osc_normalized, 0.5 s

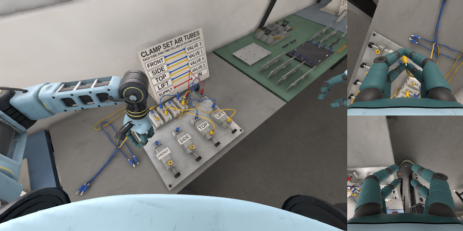R 444 -546 286, -8 12 -99, -83 -56 0, 25, tips 19 -20 131, 19 21 131, -19 20 131, -19 -21 131. L 306 126 200, -23 11 -97, 41 91 0, 0, tips 19 3 132, 19 -7 133, -19 -5 132, -19 10 132. Base. Head 2 57. Camera 123 0 656, 54 2 -84, 3 -100 0

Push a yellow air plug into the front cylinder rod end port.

[0.000, 0.000, 0.000, 0.000, 0.000, 0.000, 0.56, 0.000, 0.000, 0.000, 0.000, 0.000, 0.000, 0.000, 0.000, 0.000, 0.000, 0.000, 0.000, 0.015, -0.229, -0.012, -0.226, -0.220, -0.831, 1.00, 0.000, 0.000, 0.000, 0.000, 0.000, 0.000, 0.000, 0.000, 0.000, 0.000, 0.000, 0.000, 0.000, 0.000, 0.000, 0.000, 0.000]
